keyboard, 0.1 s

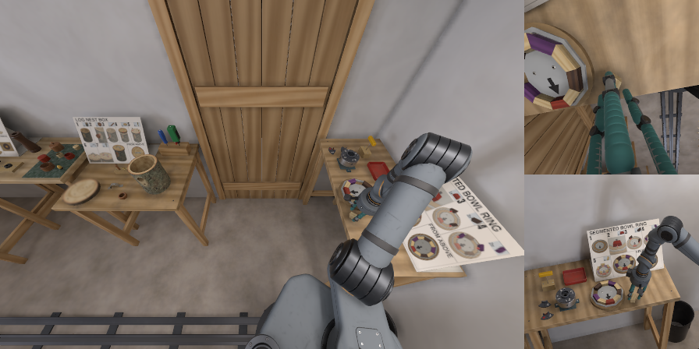R 454 780 385, 11 98 16, 45 10 -89, 47. Base. Camera 821, 0 78 63, 100 0 0

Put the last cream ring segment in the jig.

> f3 x21
